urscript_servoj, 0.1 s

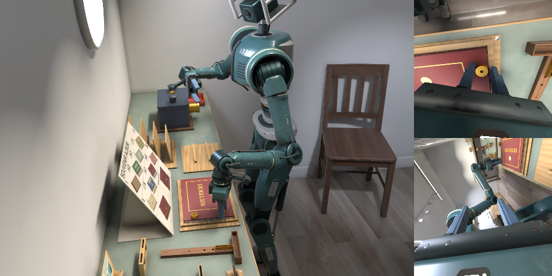R joints 24 49 -36 122 -56 57 25, 317 -44 281, -19 97 -16, 1 -16 -99, 60. L joints -12 27 34 104 30 -106 138, 280 501 34, 1 0 -100, 33 94 0, 32. Torso joints 495. Base. Camera 402 1633 909, -6 -89 -45, -99 9 -5
servoj([0.4105, 0.8511, -0.6314, 2.1239, -0.9856, 1.0013, 0.4318]) # right
rq_move(116) # right
servoj([-0.2052, 0.4695, 0.5866, 1.8175, 0.5320, -1.8503, 2.4118]) # left
rq_move(180) # left
set_torso([0.495])
set_base([0.000, 0.000, 0.0000])

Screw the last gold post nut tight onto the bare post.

servoj([-0.2168, 0.4843, 0.5764, 1.8147, 0.5508, -1.8377, 2.3578]) # left
rq_move(254) # left
